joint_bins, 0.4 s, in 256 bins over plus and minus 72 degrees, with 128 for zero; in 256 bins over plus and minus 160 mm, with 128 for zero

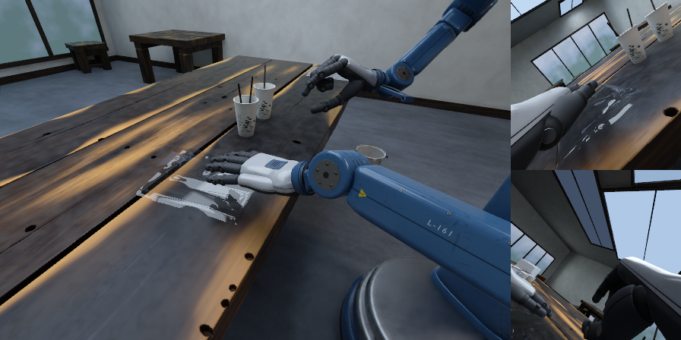R joints -66 39 12 136 79 36 -45, 402 -434 977, 83 -7 -55, 55 -8 83, 22, tips 21 36 176, 22 97 178, 9 62 105, -14 57 94, -31 55 84. L joints 41 9 -78 85 23 -34 26, 614 -295 779, 13 -30 -95, -51 80 -32, 42, tips 79 -147 106, 38 -203 138, 6 -218 145, -25 -206 138, -56 -171 126. Torso joints 470. Camera 783 152 1210, -28 -77 -58, -94 33 2

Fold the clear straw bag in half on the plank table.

128 124 131 129 123 121 131 41 128 128 128 128 128 128 128 128 128 128 128 128 128 128 128 130 128 126 127 128 129 125 78 128 128 128 128 128 128 128 128 128 128 128 128 128 128 128 127
